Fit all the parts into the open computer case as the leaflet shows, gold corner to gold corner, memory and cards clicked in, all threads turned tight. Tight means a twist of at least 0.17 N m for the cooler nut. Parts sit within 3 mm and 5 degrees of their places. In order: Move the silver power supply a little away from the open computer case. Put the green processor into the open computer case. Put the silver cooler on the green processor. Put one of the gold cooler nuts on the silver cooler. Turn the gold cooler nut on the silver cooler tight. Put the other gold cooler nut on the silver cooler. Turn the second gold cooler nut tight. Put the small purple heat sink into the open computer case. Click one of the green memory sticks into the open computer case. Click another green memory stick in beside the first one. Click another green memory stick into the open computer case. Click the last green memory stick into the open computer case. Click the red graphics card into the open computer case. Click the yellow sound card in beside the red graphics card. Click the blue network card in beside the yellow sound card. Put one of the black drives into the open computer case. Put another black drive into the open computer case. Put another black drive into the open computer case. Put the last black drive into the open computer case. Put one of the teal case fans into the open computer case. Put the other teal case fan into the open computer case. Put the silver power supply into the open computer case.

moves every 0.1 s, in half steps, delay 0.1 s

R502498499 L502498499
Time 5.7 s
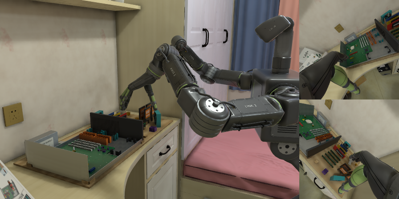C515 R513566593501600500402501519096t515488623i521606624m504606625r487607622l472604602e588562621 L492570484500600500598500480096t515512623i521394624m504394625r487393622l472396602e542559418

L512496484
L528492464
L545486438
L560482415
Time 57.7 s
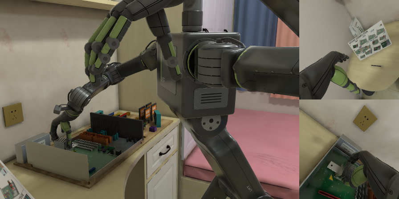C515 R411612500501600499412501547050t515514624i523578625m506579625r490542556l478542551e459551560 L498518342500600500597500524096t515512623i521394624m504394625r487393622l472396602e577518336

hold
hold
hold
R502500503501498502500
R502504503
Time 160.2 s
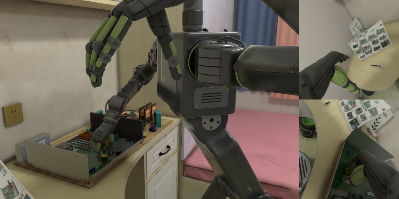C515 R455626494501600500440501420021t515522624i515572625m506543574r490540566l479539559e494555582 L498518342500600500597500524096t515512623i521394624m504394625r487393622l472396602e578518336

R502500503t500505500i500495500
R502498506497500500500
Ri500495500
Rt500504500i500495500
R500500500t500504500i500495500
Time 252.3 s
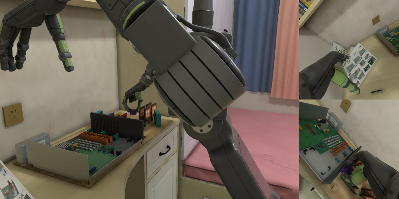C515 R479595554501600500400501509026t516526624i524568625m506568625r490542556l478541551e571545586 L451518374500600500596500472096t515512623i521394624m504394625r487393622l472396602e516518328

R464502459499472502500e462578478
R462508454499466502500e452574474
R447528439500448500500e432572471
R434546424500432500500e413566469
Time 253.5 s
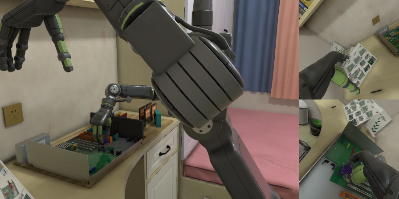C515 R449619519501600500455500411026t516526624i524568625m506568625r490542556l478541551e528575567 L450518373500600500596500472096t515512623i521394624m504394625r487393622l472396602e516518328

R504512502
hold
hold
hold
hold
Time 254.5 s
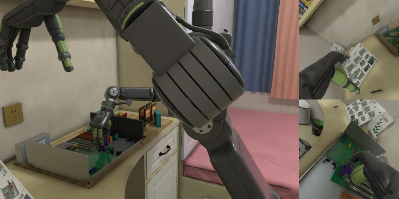C515 R450621520501600500455500411026t516526624i524568625m506568625r490542556l478541551e528576566 L450518373500600500596500472096t515512623i521394624m504394625r487393622l472396602e516518328

R502504501502498501500
R502510501
R502510501500498500500
R502506501
R503504499
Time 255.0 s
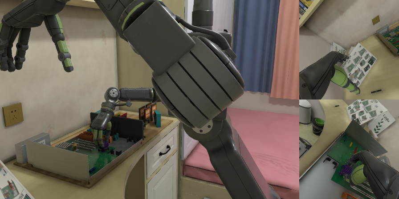C515 R450623520501600500457501410026t516526624i524568625m506568625r490542556l478541551e528576566 L450518373500600500596500472096t515512623i521394624m504394625r487393622l472396602e516518328

R503506499
R502508501
R502508501
hold
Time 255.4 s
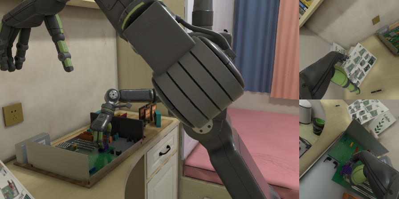C515 R450624519500600500457500410026t516526624i524568625m506568625r490542556l478541551e528577565 L450518373500600500596500472096t515512623i521394624m504394625r487393622l472396602e516518328

hold
Rt502521494i499489498m500490497r500501500
Rt500507498i500496499m500496499
Rt500499500i500501500m500501500r500499500
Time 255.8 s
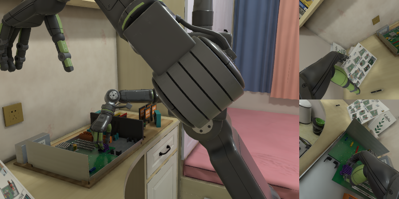C515 R450625519500600500457500410027t516526624i524568625m506568625r490542556l478541551e528577565 L450518373500600500596500472096t515512623i521394624m504394625r487393622l472396602e516518328

Rt500497500i500503500m500503500r500499500
Rt500496500i500505500m500505500
Rt500493500i500508500m500507500r500500503l500500503
Rt500495500i500504500m500504500r500499504l500499503
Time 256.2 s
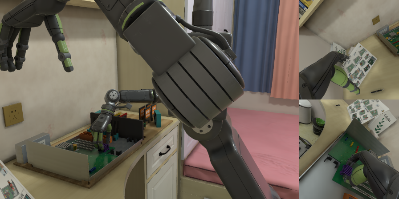C515 R450625519501600500457500410035t515522624i524572625m506572625r490542556l478541551e528577565 L450518373500600500596500472096t515512623i521394624m504394625r487393622l472396602e516518328

Rr500499507l501498506
R501496503
R501484503r500500504l500500503
R502470501r500500502l500500502
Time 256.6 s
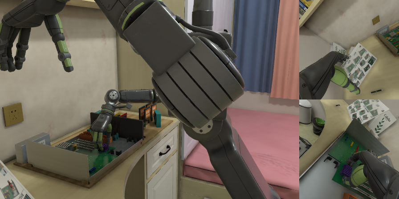C515 R450625519501600500457501410042t515518624i524575625m506575625r490540563l479539557e528577565 L450518373500600500596500472096t515512623i521394624m504394625r487393622l472396602e516518328

R502472501t500501500r500500502l500500502
R502480501
hold
hold
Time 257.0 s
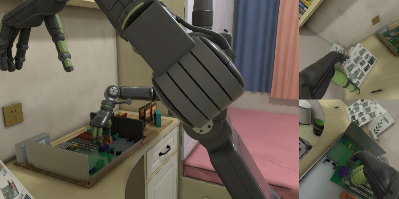C515 R450620519500600500457500410041t515519624i524575625m506575625r490541565l478539559e527575566 L450518373500600500596500472096t515512623i521394624m504394625r487393622l472396602e516518328

hold
R508478521499514502500t500511500i500488500m500488500
R517456545499528502500
R530442570497546501500t500511500i500488500m500487500
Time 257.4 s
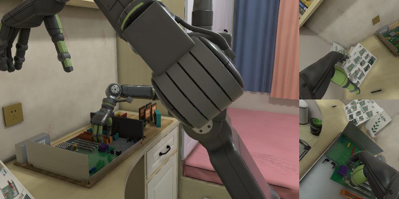C515 R450616522500600500450500413030t515524624i524569626m506569626r490541566l478539559e529575568 L450518373500600500596500472096t515512623i521394624m504394625r487393622l472396602e516518328

R538436592497560501500t500508500m500494500
R540434601497568501500t500503500i500495500m500496500
R541436604497570503500t500502500i500497500
R542450607498572504500t500502499i499498499m500497499
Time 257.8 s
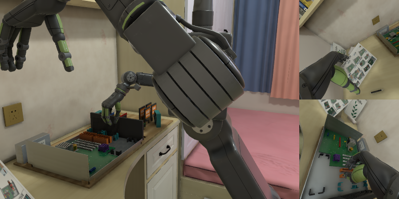C515 R458603542498600499417498445012t515533624i524560626m506560626r490541566l478539559e546566579 L451518374500600500596500472096t515512623i521394624m504394625r487393622l472396602e516518328

R541470609499574502500t501511496i499494498m500494497r500500498l501500499
R541498609499574502500t500503499i500498499m500498499r500499500l501500500e577446515
R540524606499572502500t501510497i499495499m499495498r500500498l500500498
R536554595499566502500t501515494i498492497m499493497r500500497l500500497
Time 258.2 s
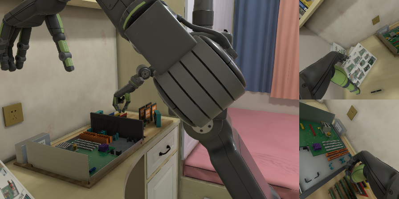C515 R467599566495600500400495497002t516539622i523556624m506556624r490540565l479539559e565552585 L451518374500600500596500472096t515512623i521394624m504394625r487393622l472396602e516518328

R532574585501558503500t502519492i498491496m499491495
R527576567501546503500t499491504i501505502m501506503r500500502l500500502
R521566551500536500500r500500502l501499503
R513548530500524500500m501507503r500500502
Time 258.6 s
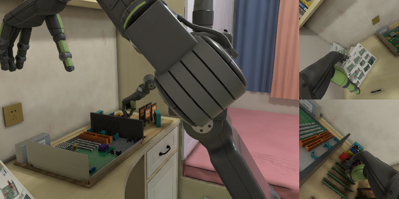C515 R473613583494600501407493536000t516543622i523555624m506554623r490540564l478539558e574555582 L451518374500600500596500472096t515512623i521394624m504394625r487393622l472396602e516518328

R506530516502512501500r500500502l500500501
R504516506501506498500
hold
hold
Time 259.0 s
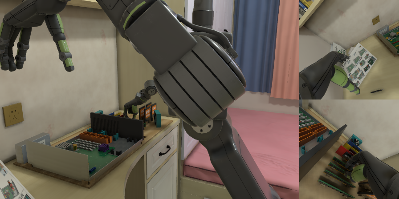C515 R475619586494600502411494544009t515535625i523558626m507559625r490540566l478539559e575561578 L451518374500600500596500472096t515512623i521394624m504394625r487393622l472396602e516518328

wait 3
R498498499
hold
hold
R500500500
hold
R499502502
R497518501501500503500
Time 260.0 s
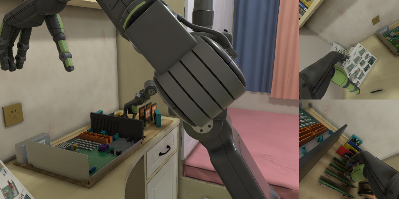C515 R474619586494600502411494544009t515535625i523558626m507559625r490540566l478539559e575562578 L451518374500600500596500472096t515512623i521394624m504394625r487393622l472396602e516518328

R498534499
R500534500
R500522500
R500510500
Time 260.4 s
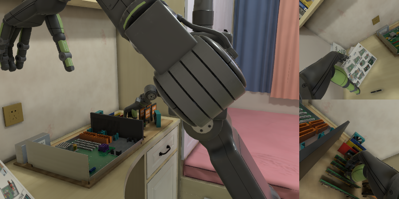C515 R474625586493600503411493544009t515535625i523558626m507559625r490540566l478539559e574565576 L451518374500600500596500472096t515512623i521394624m504394625r487393622l472396602e516518328

hold
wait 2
Rt500507500i500494500m500496501
R500502500
Ri500493499m500495500
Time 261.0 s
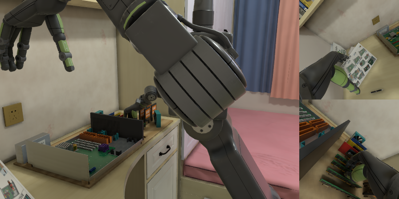C515 R474626586493600503411492544006t515536625i524558626m506557625r490540566l478539559e574566575 L451518374500600500596500472096t515512623i521394624m504394625r487393622l472396602e516518328

Rt500504499i500497499m500499499
Rt501509497i499496498m500497498r500500499l501500499
Rt501513495i498494497m499495497r500500497l501500497
Rt501514495i498493497
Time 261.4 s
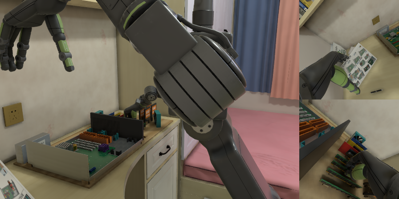C515 R474626586493600503411493544001t515539625i524555626m507555626r490540566l479539559e574566575 L451518374500600500596500472096t515512623i521394624m504394625r487393622l472396602e516518328

R499498502r500500497
R499486502r500500497l501500497
R499472502
R499454497500502500500r500500497
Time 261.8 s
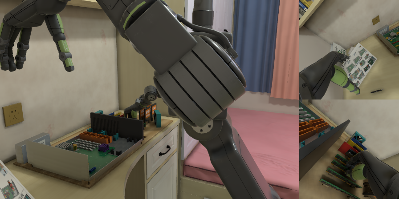C515 R474625586493600503411493544000t515540625i524555626m506555625r490540562l479539556e574566576 L451518374500600500596500472096t515512623i521394624m504394625r487393622l472396602e516518328

R497436497500504500500r500500497l500500498
R489414491500510500500
R480392482501518498500
R468394468501530498500r500501498l500501499e439522503
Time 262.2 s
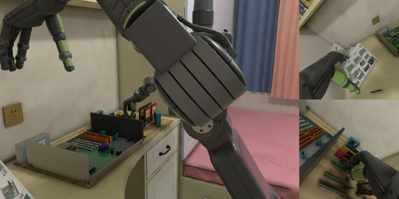C515 R473611585493600503412492548000t515540625i524555626m506555625r490540559l479539553e574561579 L451517374500600500596500472096t515512623i521394624m504394625r487393622l472396602e516518328

R456414456501542498500e399556485
R444436444501552498500
R431462434502562496500t502513495r499501499l500501499
R427482429502566496500
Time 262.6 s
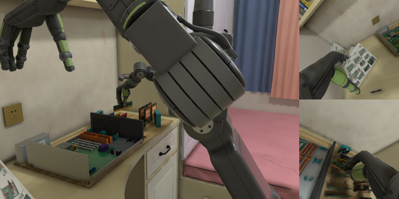C515 R462591575496600506435493576000t515540625i524555626m506555625r491541557l479540552e544573573 L451517374500600500596500472096t515512623i521394624m504394625r487393622l472396602e516518328

R447494447503546499500
R469498466503522499500m500494497r500502499l500501499e439500475
R475496473500510500500e459448528
R487500485500512500500e468400567
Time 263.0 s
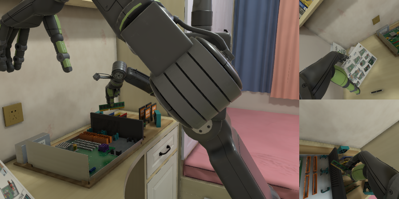C515 R452590565499600508460492591000t515540624i524555626m506555625r490542556l478541551e527576565 L450518373501600500596500472096t515512623i521394624m504394625r487393622l472396602e516518328

R499506497499518497500e473408554
R495506496498518499500e472444523
R486504487498514499500e467456509
R487502485498514499500e463454505
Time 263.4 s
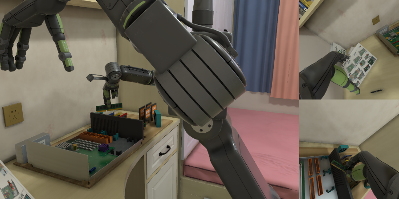C515 R449591562500600508470492595000t515540624i524555626m506555625r490543556l478542551e520559575 L451518374500600500596500472096t515512623i521394624m504394625r487393622l472396602e516518328

R487500485500514500500e464456501
R489500486500514500500e465462495
R471518472498528499500e435458473
R446544449499550497500e396458433
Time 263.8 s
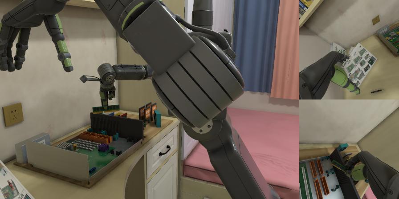C515 R446592558502600508484493598000t515540624i524555626m506555625r490543556l478542551e507547573 L450518374500600500596500472096t515512623i521394624m504394625r487393622l472396602e516518328

R437556441501560498500e388474403
R442560443501556498500e409490395
R452564452500548500500e424502391
R460560462500540500500e447512395
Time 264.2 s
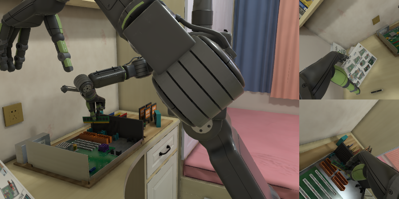C515 R432606545508600506525492597000t515540624i524555626m506555625r490543556l478542551e486544550 L450518373501600500596500472096t515512623i521394624m504394625r487393622l472396602e516518328

R471556472500534500500
R485546484499520502500
R497532497
R503516503
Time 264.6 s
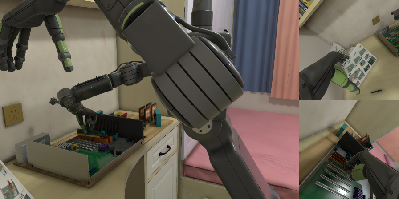C515 R427617539509600504543492590000t515540624i524555626m506555625r490543556l478542551e481548535 L450518373500600500596500472096t515512623i521394624m504394625r487393622l472396602e516518328

R503504503
hold
hold
hold
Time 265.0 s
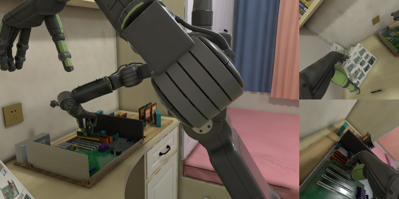C515 R427619540508600504544492590000t515540624i524555626m506555625r490543556l478542551e481549534 L450518374500600500596500472096t515512623i521394624m504394625r487393622l472396602e516518328

hold
R504498502
R505498502
hold
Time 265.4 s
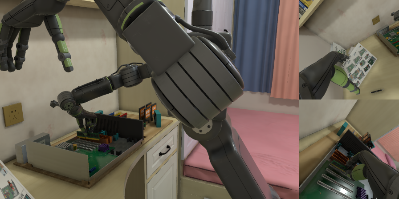C515 R427619540508600504543492590000t515540624i524555626m506555625r490543556l478542551e481549535 L450518373500600500596500472096t515512623i521394624m504394625r487393622l472396602e516518328

hold
hold
R503502499500502500500
R503508499501502498500
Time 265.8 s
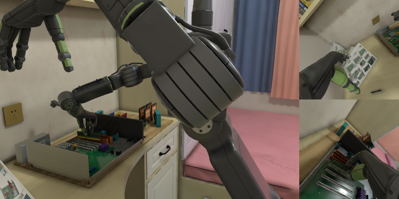C515 R427619540508600504544492589000t515540624i524555626m506555625r490543556l478542551e481549534 L450518374500600500596500472096t515512623i521394624m504394625r487393622l472396602e516518328

R504508502
R504506502
R504506502
R502506501
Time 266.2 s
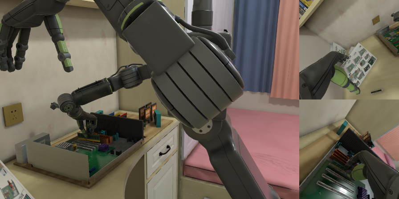C515 R427621540509599505544492589000t515540624i524555626m506555625r490543556l478542551e481550533 L450518373500600500596500472096t515512623i521394624m504394625r487393622l472396602e516518328

R502504501500500504500
R504504500501500507500
R506504501503500508500
R506504501504500506500
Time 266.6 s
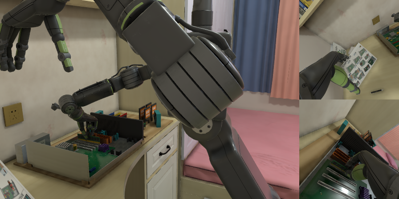C515 R427623539506600505544492589000t515540624i524555626m506555625r490543556l478542551e482551534 L450518373500600500596500472096t515512623i521394624m504394625r487393622l472396602e516518328

hold
hold
hold
Rt504526488i497486494m499488493r500500501l501499501
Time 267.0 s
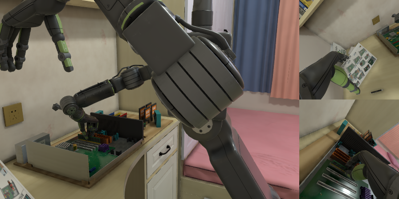C515 R428623539504600507545492589000t515540624i524555626m506555625r490543556l478542551e482552535 L450518373500600500596500472096t515512623i521394624m504394625r487393622l472396602e516518328

R502500501t508543473i494477488m498479487r500499502l501499502
R503504499t511553458i492470482m497473481r500500501
R503510497l500501500
R503516497498500499500m497473481r500501499
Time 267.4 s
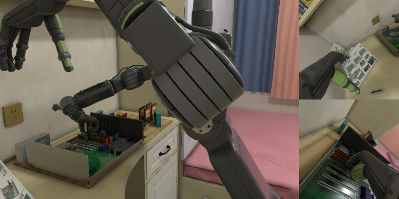C515 R427624539504600507545492589000t515542624i524554625m506555625r490543557l479541552e482552534 L450518373500600500596500472096t515512623i521394624m504394625r487393622l472396602e516518328

R503522497496500498500i492469482l500501499
R503528497r500500499
R504532495496500498500t510551458i492470482
hold
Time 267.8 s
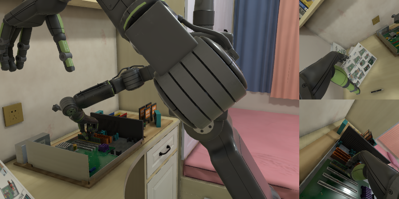C515 R427624539504600507545492589000t515542623i524554626m506555625r490543556l478542551e482553532 L451518373500600500596500472096t515512623i521394624m504394625r487393622l472396602e516518328

R506532496495498498500
hold
hold
R504520500496500498500
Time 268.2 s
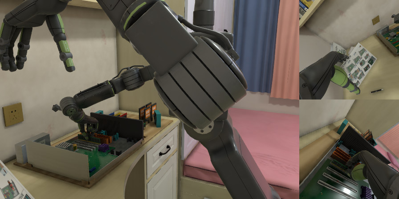C515 R427624539504600507545492589000t515542623i524554626m506555624r490543556l478542551e482553533 L451518373500600500596500472096t515512623i521394624m504394625r487393622l472396602e516518328

R504508502498500499500
R504498502500500500500
R504490502
R503488503499500502500
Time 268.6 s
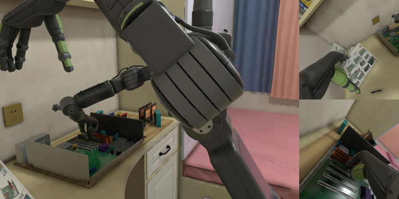C515 R427624539504600507545492589000t515542623i524554626m506555625r490543556l478542551e482552534 L450518374500600500596500472096t515512623i521394624m504394625r487393622l472396602e516518328

hold
hold
hold
Rt507543472i494477488m498479487
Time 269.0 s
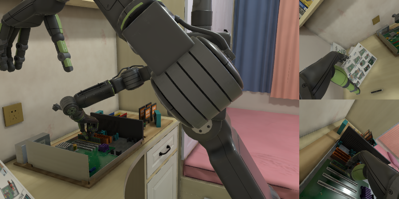C515 R428624539504600507545492589000t515542623i524554626m506555625r490543556l478542551e483552536 L450518373500600500596500472096t515512623i521394624m504394625r487393622l472396602e516518328

Rt502516494i498492497m499492497
Rt500499500i500501500m500501500
Rt500497500i500503500m500503500
R502492501t500497499i500505500m500505499
hold
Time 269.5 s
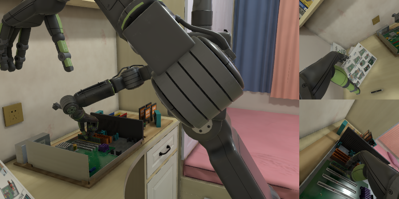C515 R427622540503600507545492589005t515537624i524557626m506558625r490543556l478542551e483552536 L451518373500600500596500472096t515512623i521394624m504394625r487393622l472396602e516518328

R504496500i500501500m501500500
R504472502500498500500t500498500m500498500r500499502l500499501e498482514
R507446508503494499500r500498504l501498505e500468533
R523440526505476498500t500499501l500499503
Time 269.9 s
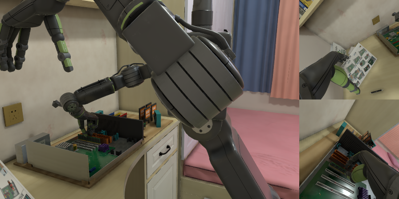C515 R428618540503600507544492589007t515536623i524558626m507558625r490542557l478541552e483550538 L450518373500600500596500472096t515512623i521394624m504394625r487393622l472396602e516518328

R541446545508458497500m500500501r500499507l501498504
R551450558511450496500m500501501l501498503
R556448565512442497500
R561448569516434498500r500500502l500500502
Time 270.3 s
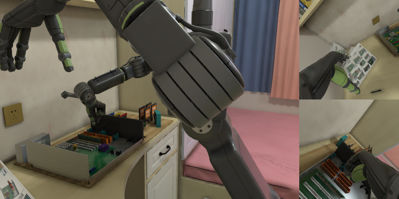C515 R438605553501599517507483598008t515535624i524558626m506558626r490541565l479538557e494540563 L450518374500600500596500472096t515512623i521394624m504394625r487393622l472396602e516518328

R565454574517430501500e596444603
R568470577516428503500l500500501e618448597
R571496581515428505500l500500501e646464590
R571524581515428507500e661486571
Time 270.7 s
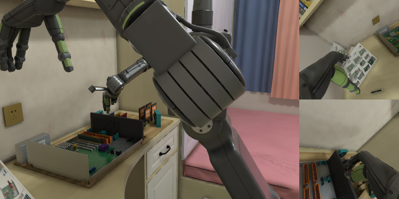C515 R450598568488596526462472588008t515535624i524558626m506558626r490540566l479539559e512531580 L450518373500600500596500472096t515512623i521394624m504394625r487393622l472396602e516518328

R568550577511430509500e663498547
R564570573510434511500e648502527
R555570562508444510500e610506510
R544562548506458507500e574512501
